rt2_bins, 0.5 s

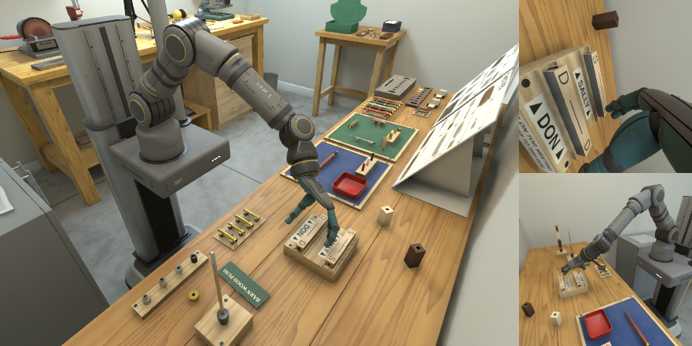R 611 -19 74, 1 -59 -81, 100 1 0, 81, tips 13 -11 103, 18 89 104, 4 89 105. Base. Camera 807 -415 552, -51 61 -60, 77 63 -1

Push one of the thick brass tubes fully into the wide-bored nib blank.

0 102 114 133 172 162 189 111 128 143 129 128 110 129 128 112 128 128 128 128
